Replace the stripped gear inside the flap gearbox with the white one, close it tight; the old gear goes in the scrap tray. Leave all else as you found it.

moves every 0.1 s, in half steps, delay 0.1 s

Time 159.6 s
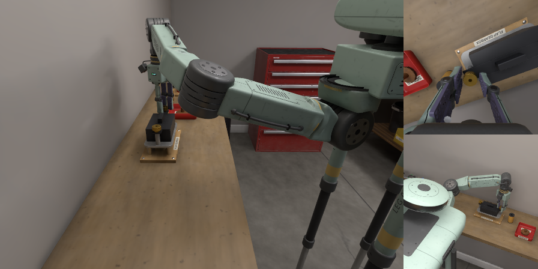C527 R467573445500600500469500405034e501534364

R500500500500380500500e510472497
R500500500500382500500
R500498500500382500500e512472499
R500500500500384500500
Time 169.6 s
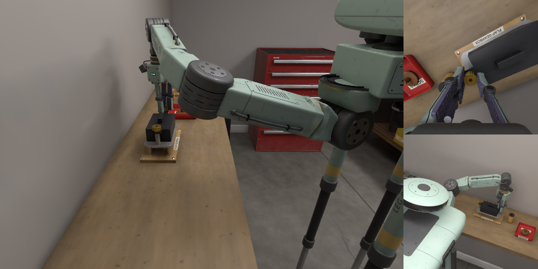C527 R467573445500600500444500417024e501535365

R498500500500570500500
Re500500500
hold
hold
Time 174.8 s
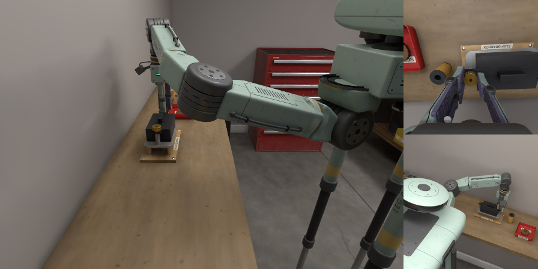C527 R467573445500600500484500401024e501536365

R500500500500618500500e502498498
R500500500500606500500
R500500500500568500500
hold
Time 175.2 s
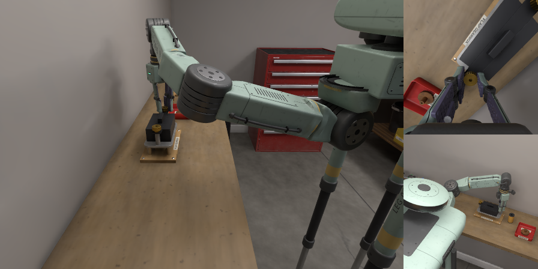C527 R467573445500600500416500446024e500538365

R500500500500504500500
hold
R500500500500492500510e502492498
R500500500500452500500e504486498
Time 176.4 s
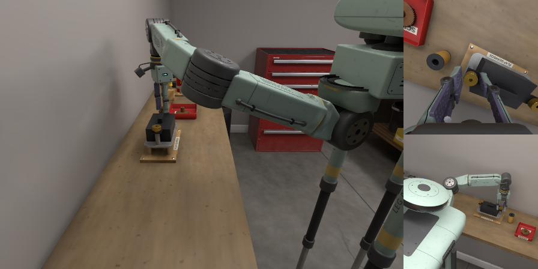C527 R467573445500600500551500414034e503529364

R500498500500388500500e502492500
R500500500500384500500
R500500500500386500500
R500500498500386500500e500504498
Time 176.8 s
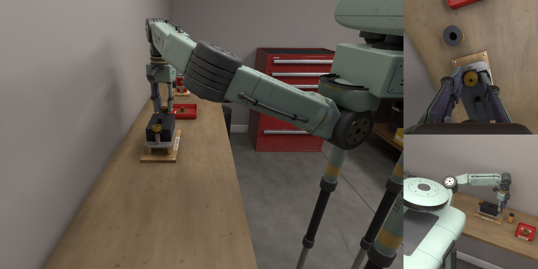C527 R467573445500600500599500483034e504526364

R500498500500386500500
R500500500500386500500e498502502
R500500500500384500500
R500500500500384500500e500502500
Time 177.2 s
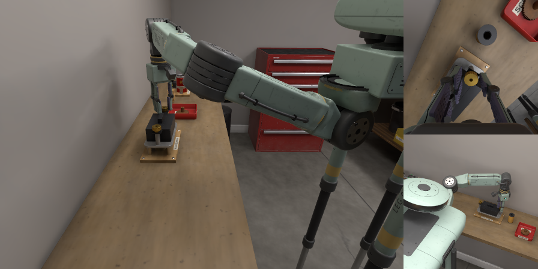C527 R467573445500600500576500565034e505526364

R500500500500386500500e498506500
R500500500500384500500
R500500500500388500500e500500500
R500500500500384500500
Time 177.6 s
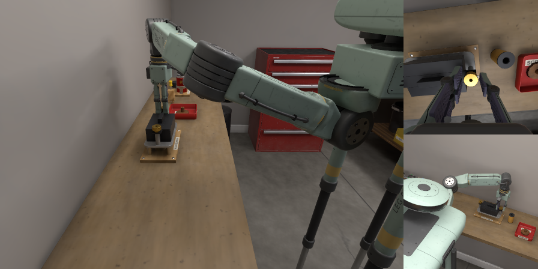C527 R467573445500600500500500600034e505526364

R500500500500386500500
R500500500500384500500e498502500
R500500500500394500479
R500502500500440500500
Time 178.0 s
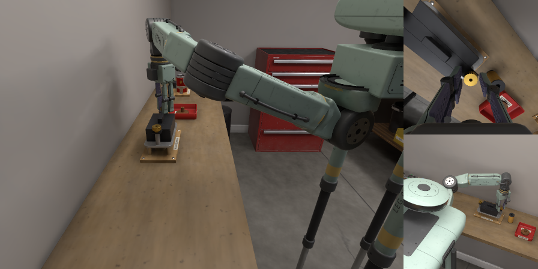C527 R467573445500600500425500566034e505525364

R500500500500492500500
R500500500500552500500
R500500500500594500500e492522498
R500500500500612500500
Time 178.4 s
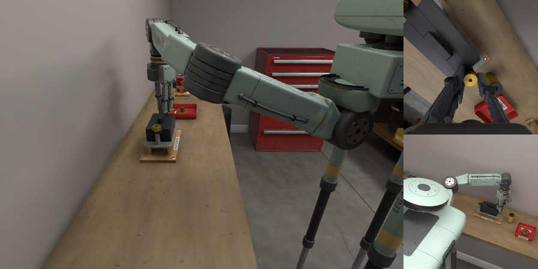C527 R467573445500600500439500580024e504528364

R500500500500614500500e490524503
R500500500500614500500
R500500500500616500500e492522500
R500500498500616500500
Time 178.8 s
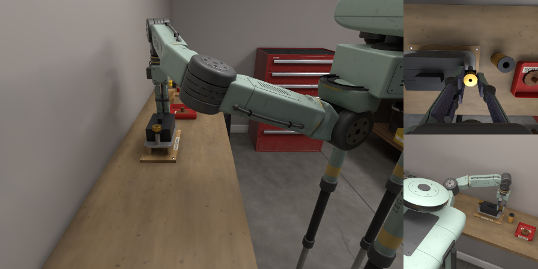C527 R467573445500600500510500599024e502532364

R500500498500616500500e494520500
R500500498500614500500e498504502
R500500498500616500500e502492500
R500500498500614500500e500498500
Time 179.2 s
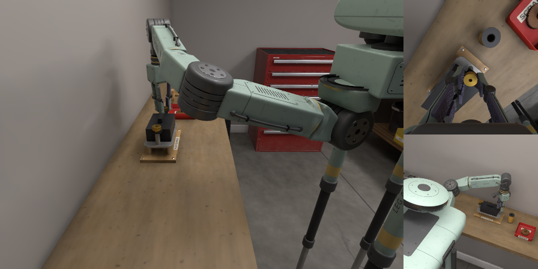C527 R467573445500600500583500556023e501536364

R498500498500614500500
R498500498500614500500e500496502
R498500498500612500500e504486500
R498500498500612500500
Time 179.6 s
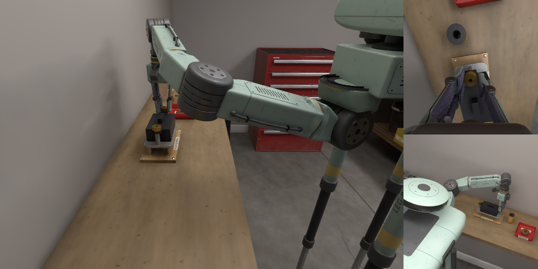C527 R467574445500600500596500474023e501536364

R498500500500614500500e500498502
R498500500500614500500e504486500
R498500500500616500500
R498500500500614500500e496508504
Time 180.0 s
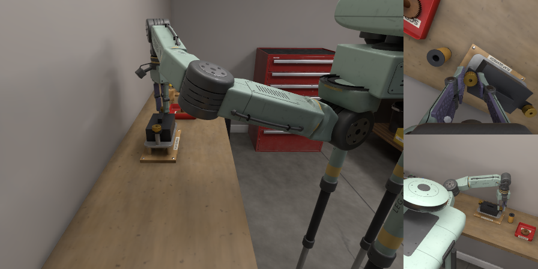C527 R467574445500600500543500409023e501535364

R498500500500614500500e504488500
R498500500500614500500e502492500
R498500500500606502500
R500498500500568502500
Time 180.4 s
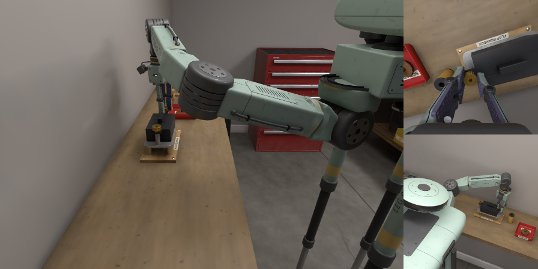C527 R467574445500600500460500408024e501535364

hold
hold
R500498500
R500498500500508498500
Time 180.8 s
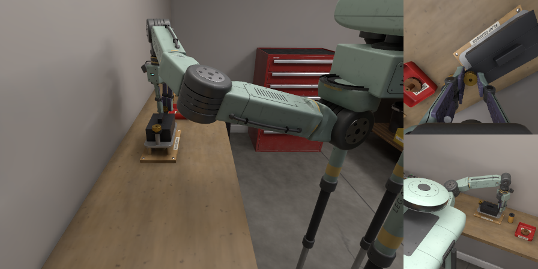C527 R467574445499600500443500418023e500537364

R500498500500544498500e500500502
R500498500500578500500
R502498500500560500500
R502498498500524500500
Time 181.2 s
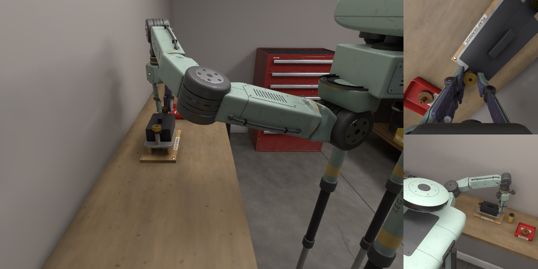C527 R467574445500600500417500445024e500539365

hold
R500498500
R500498500500502500515
hold
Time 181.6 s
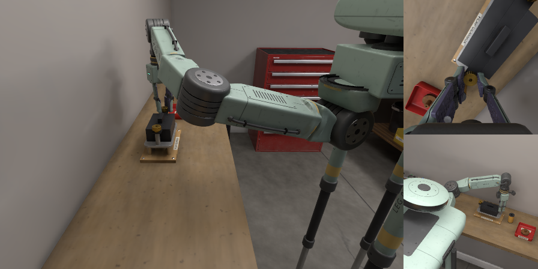C527 R467574445500600500416500446024e500539365

hold
hold
hold
hold
R500472500500500500521
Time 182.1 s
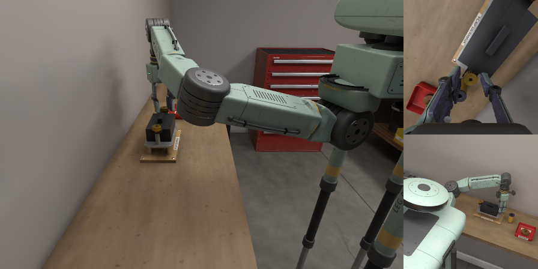C527 R467573445500600500415500447039e500539365

R502442500500496500500e509464510
R516426497500480500500e514452505
R532426492500460500500e518452495
R549444485500434500500e519458481
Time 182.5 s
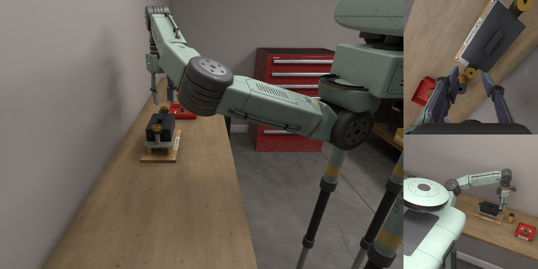C527 R468563444500600500419500441050e502532366

R561466483500416500500e522462469
R567476482500410500500e528462462
R565480483500414498500e528460466
R553484485500428498500e527464473
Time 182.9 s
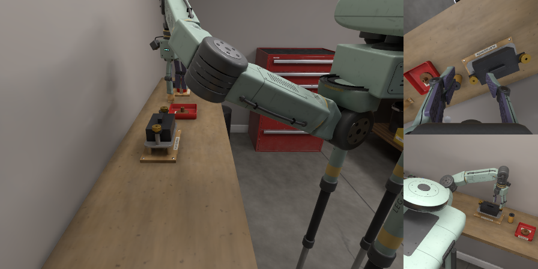C527 R480554441499600500463500407060e507524360

R540488490500448498500e521472481
R520496495500472498500
hold
R500502500
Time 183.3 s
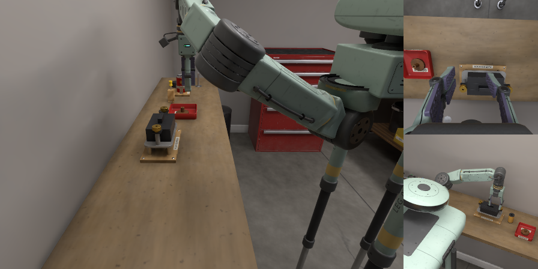C527 R489551439499600500504500400060e511517355

hold
hold
hold
hold
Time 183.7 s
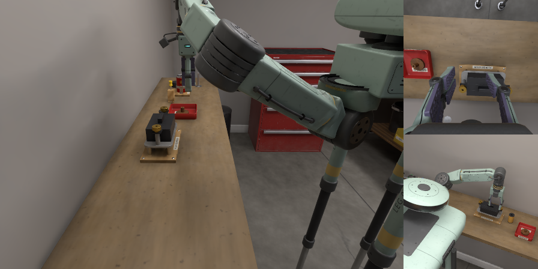C527 R489551439500600500504500400060e511518355

hold
hold
hold
hold
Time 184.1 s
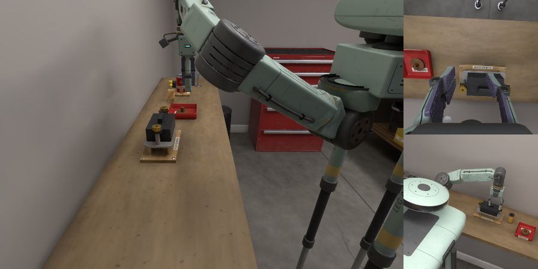C527 R489551439500600500504500400060e511518355

done
